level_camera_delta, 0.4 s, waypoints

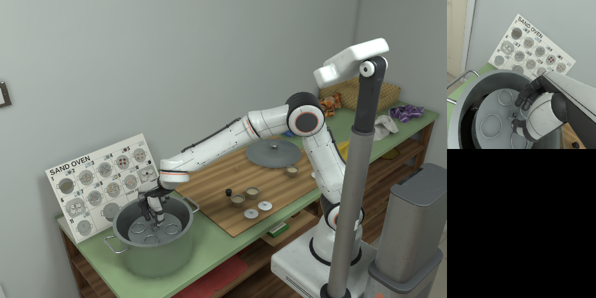R -263 947 1119, -1 100 -2, -63 1 78, 31, tips 21 41 176, 34 93 178, 8 94 177, -14 60 80, -32 59 73. Base. Camera 1110, -1 51 86, 100 2 0

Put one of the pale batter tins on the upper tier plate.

R500463500500499500501t500499500i500500500m501501500r500497511l502496509 B500500500
